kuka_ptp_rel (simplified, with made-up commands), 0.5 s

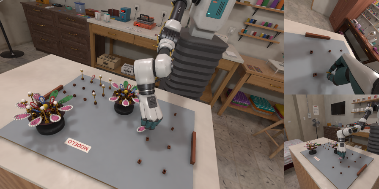R joints 45 11 47 29 -66 -42, 630 -287 39, -5 -4 -100, 86 51 -6, 0, tips 15 37 125, 16 55 126, 7 43 71, -10 41 63, -22 39 57. Torso joints 459. Base. Camera 1015 -361 475, -80 5 -60, -7 98 16

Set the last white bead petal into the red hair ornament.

PTP_REL {A1 -3.84, A2 -4.36, A3 10.19, A4 -17.30, A5 3.24, A6 13.82}
